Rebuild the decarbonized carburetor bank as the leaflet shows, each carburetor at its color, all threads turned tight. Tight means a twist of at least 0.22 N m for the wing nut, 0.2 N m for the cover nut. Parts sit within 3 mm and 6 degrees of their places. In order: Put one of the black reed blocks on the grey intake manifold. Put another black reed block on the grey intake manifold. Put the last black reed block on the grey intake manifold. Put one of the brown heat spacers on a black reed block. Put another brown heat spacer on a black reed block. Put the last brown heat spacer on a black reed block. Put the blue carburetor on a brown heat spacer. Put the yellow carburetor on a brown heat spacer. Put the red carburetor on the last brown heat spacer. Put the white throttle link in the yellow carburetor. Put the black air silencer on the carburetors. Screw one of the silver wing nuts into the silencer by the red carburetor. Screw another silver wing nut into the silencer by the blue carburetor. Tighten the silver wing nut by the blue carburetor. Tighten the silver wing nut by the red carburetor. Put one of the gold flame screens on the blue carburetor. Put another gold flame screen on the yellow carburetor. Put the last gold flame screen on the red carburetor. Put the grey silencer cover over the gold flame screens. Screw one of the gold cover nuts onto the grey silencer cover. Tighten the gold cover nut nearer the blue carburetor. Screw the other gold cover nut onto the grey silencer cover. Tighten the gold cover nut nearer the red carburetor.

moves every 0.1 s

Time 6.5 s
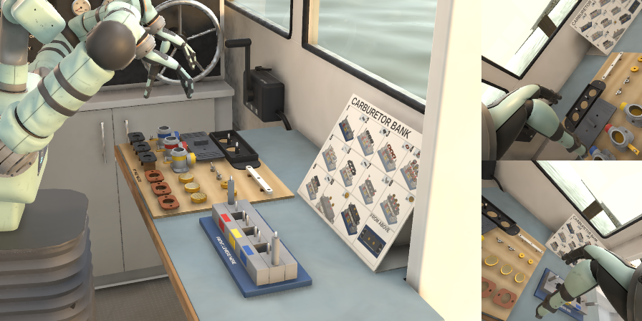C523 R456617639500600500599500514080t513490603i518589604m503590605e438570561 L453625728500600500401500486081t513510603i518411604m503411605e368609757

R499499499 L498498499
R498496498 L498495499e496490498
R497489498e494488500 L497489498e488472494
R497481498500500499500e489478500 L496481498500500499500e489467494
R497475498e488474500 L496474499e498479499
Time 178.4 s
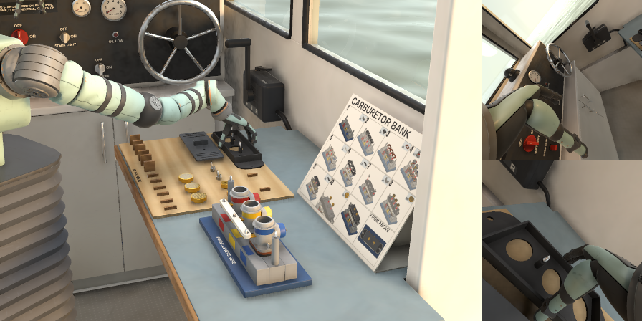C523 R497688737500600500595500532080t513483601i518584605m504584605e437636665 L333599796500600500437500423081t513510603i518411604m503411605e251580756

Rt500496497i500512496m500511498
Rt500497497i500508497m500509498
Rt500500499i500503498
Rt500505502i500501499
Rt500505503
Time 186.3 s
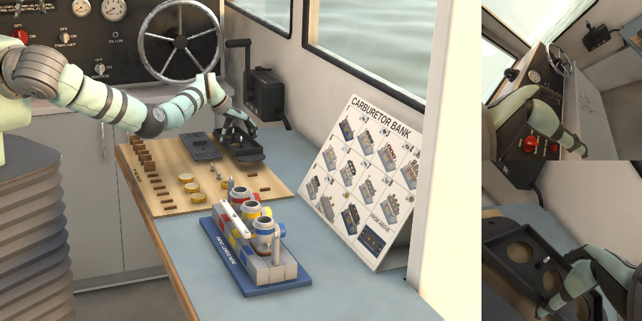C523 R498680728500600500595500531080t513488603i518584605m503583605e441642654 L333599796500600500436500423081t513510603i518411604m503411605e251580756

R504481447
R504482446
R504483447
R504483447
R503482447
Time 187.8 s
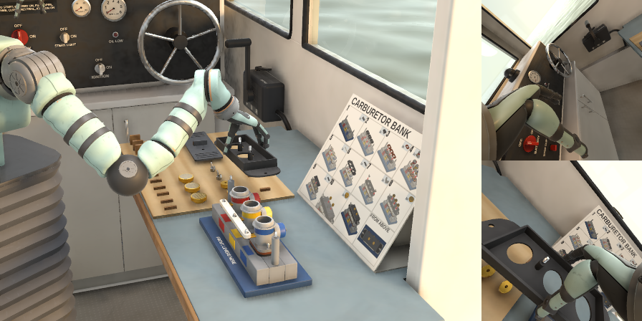C523 R502655642500600501595500531080t513489603i517586605m503583605e436648588 L333599795500600500436500423081t513510603i518411604m503411605e251580756

R503493446e484498475
R503496446e483500478
R503497445e484499479
R503497445e485498481
R503497446499500500500e486497483
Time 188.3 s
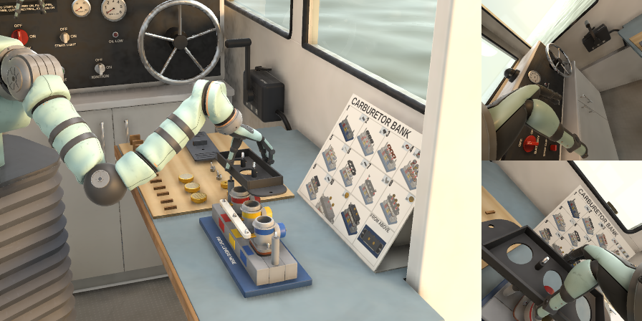C523 R504653612500600501595500531080t512489603i517586605m503583605e427647575 L333599795500600500437500423081t513510603i518411604m503411605e251580756

R503498448t499511503i500493502m501493501e489496486
R502498455e491496489
R501498462e494497492
R501502473
R500506483
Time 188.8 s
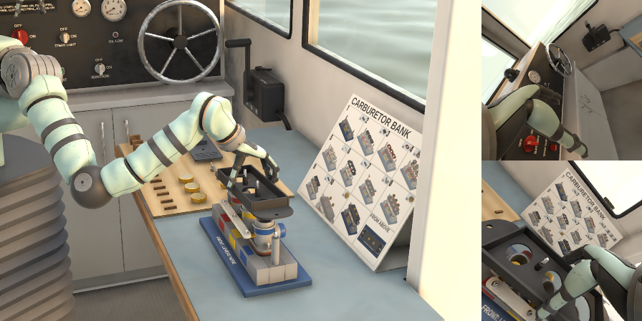C523 R505654589500600501595500531080t512487602i518585606m504583606e422646570 L333599795500600500436500423081t513510603i518411604m503411605e251580756

R500503492
Rt501512503i499494501
R499498500
hold
Ri499495501m500496499
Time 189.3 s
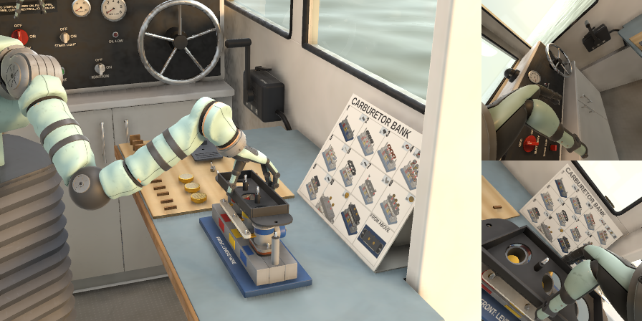C523 R506655587500600500595500531080t512487602i517584606m504581606e421647570 L333599795500600500437500423081t513510603i518411604m503411605e251580756

hold
hold
hold
R498497500
R498497501
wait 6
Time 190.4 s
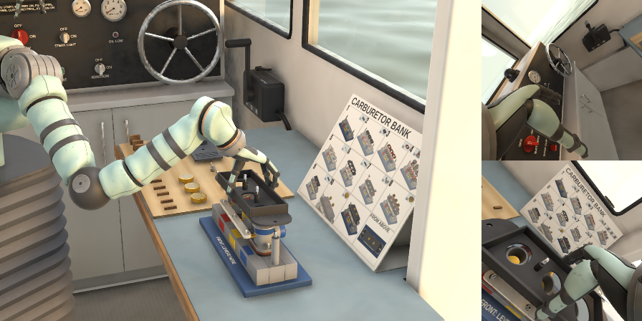C523 R505655587500600500595500531080t512487602i517584606m504581605e421647570 L333599795500600500437500423081t513510603i518411604m503411605e251580756

R499498500502500499500
R500498500504500499500
R500498500504500499500
R500499499504500499500
R499499499t501513504i500496501m500497501
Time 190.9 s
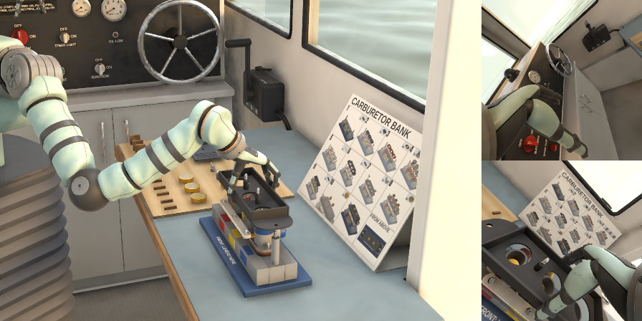C523 R506656588501600506595497531080t512487602i517584606m504581605e421648571 L333599795500600500437500423081t513510603i518411604m503411605e251580756

R499499500
R499501500
R499503500
R498505500
R498506499
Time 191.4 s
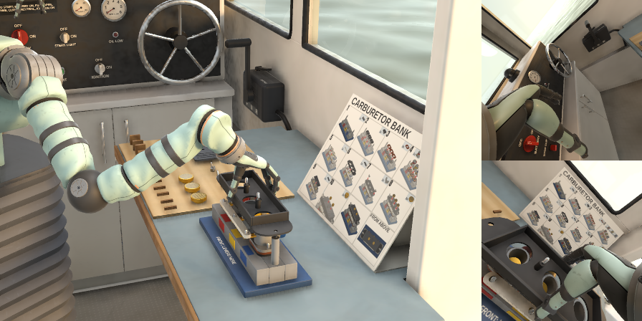C523 R506658588501600506595497531080t513487602i517585606m504582606e420649571 L333599795500600500437500423081t513510603i518411604m503411605e251580756

R499504499
R500504500
R502505502500499500500
R504505504
hold
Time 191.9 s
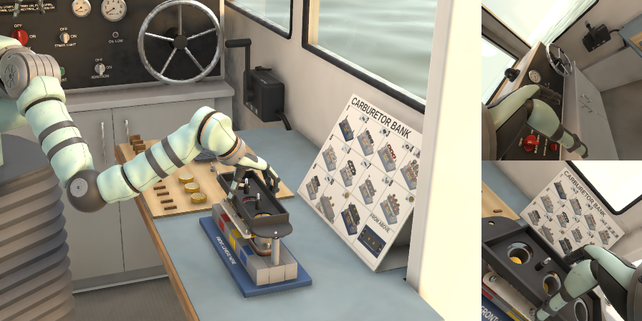C523 R506659588502600506595496532080t512485602i516584606m503581606e420649572 L332599795500600500436501423081t513510603i518411604m503411605e251580756

R502506501
R497506497i502497501
R493506493
R495506493
Ri500493502m500493500
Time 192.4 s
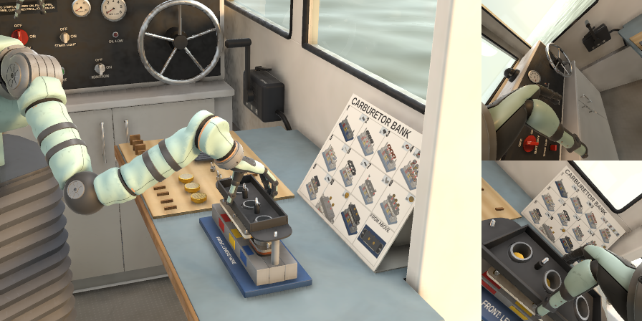C523 R505660587501600507595496532080t514490603i518586605m504584606e418650571 L333599796500600500437500423081t513510603i518411604m503411605e251580756

R501500501
R503501503
R502501503
hold
hold
Rt500509503i500497501m500496500
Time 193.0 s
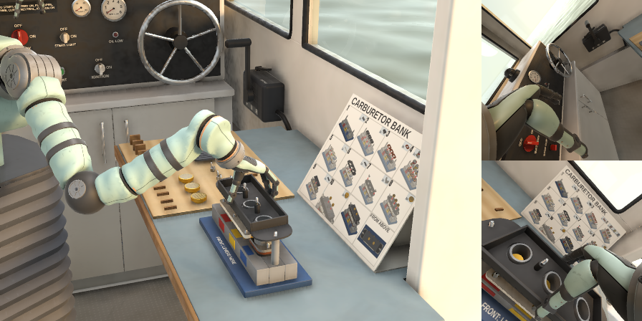C523 R505660588501600506595497532080t513488603i517584606m504582606e419650572 L333599795500600500437500423081t513510603i518411604m503411605e251580756

R501501500t500503501i500499500m500499500
Rt501500500i500501500m500501500
Rt500499500i500502500m500502500
Rt500499499i500503499m500503500
Rt500499499i500503499m500503500
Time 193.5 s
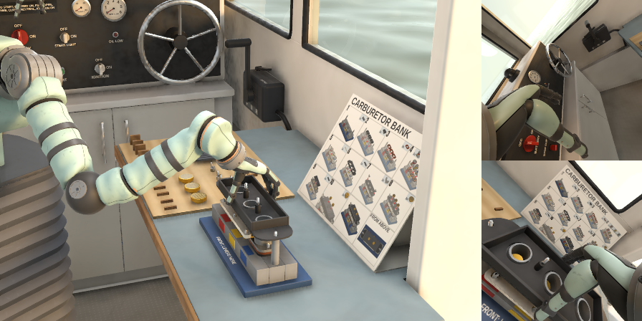C523 R506661588501600507595497532080t513484601i517586605m504584606e419650572 L333599795500600500437500423081t513510603i518411604m503411605e251580756

Rt500496497i500506497m500508498
Rt500496497i500506497m500509497
Ri500506497m500508497
Rt499500500
Rt500503502
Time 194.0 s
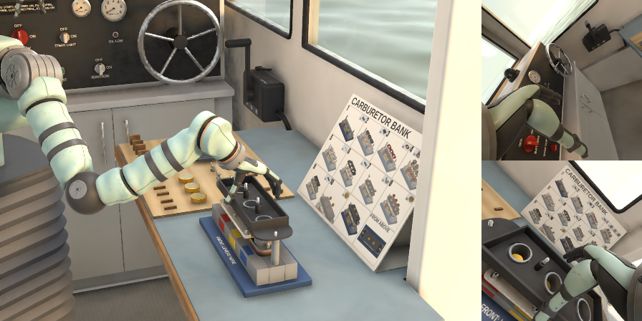C523 R506661588502600507595496532080t513481600i517593602m504594603e419650572 L333599795500600500437500423081t513510603i518411604m503411605e251580756

Ri501501500
Rt500503501
hold
R499497500t500501500
R499492500e502500501
R499486499
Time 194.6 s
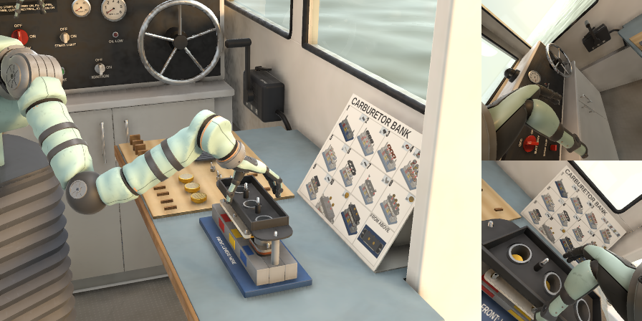C523 R506660588502600506595496532080t513485601i518594602m504594603e419650572 L333599795500600500437500423081t513510603i518411604m503411605e251580756

R499482500
R499481500
R499488499
hold
hold
